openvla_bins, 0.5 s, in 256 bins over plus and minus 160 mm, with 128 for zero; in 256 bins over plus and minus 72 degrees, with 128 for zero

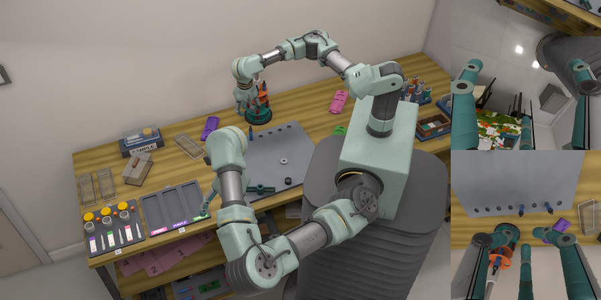R 84 -163 1818, 7 56 82, -97 -17 19, 26, tips 0 -21 147, 18 11 147, -18 10 146. L 22 150 1184, 8 68 73, 36 -70 61, 142, tips 0 82 147, 71 -41 147, -71 -41 147. Base. Camera 1429, -8 -68 -73

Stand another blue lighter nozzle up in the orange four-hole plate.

86 171 165 134 131 135 48 128 128 128 128 128 128 128 128 128 128 128 128 128 128 128 255 128 128 128 128 128 128 128 128 128 128 128 128
